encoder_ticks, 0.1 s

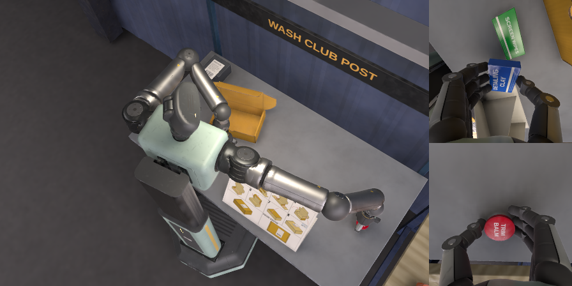R joints 65 93 -113 72 -44 15 80, 239 -731 18, 0 1 -100, 100 -8 0, 47, tips 0 -36 145, 23 22 146, 0 29 147, -23 29 146. L joints 87 1 -109 125 -70 -10 -1, 240 -32 123, -11 -4 -99, 84 -54 -7, 47, tips 0 37 145, 23 -28 146, 0 -28 147, -23 -23 146. Torso joints 819. Base. Camera -398 -545 1864, 34 30 -89, 48 -87 -11
2787,3103,762,2866,1550,2217,2953,47,0,-36,145,23,22,146,0,29,147,-23,29,146,3039,2062,804,3471,1250,1940,2038,47,0,37,145,23,-28,146,0,-28,147,-23,-23,146,819,0,0,2048

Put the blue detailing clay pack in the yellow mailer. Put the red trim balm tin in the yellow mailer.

2788,3102,762,2865,1548,2217,2952,32,0,-27,144,23,23,146,0,23,146,-23,23,145,3075,2063,793,3447,1263,1955,2190,32,0,28,144,23,-24,146,0,-20,146,-23,-21,146,818,0,0,2048
